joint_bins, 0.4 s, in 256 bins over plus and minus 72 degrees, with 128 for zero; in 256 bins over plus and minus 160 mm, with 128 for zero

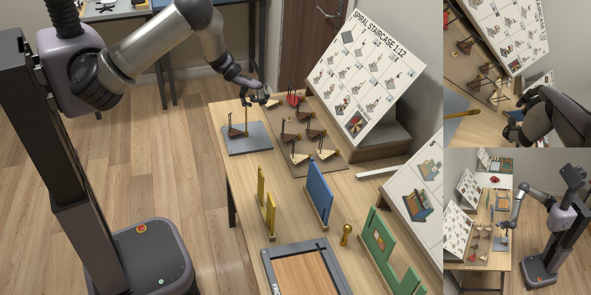R joints 125 11 32 107 78 76 -59, 504 -149 178, -5 -37 -93, 78 -59 20, 12, tips 14 22 90, 15 57 92, 5 36 62, -8 34 55. Torso joints 831. Base. Camera 39 -964 856, 29 69 -67, 90 -43 -5

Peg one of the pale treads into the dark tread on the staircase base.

121 140 113 115 108 105 111 37 128 128 128 128 128 128 128 128 128 128 128 128 128 128 128 128
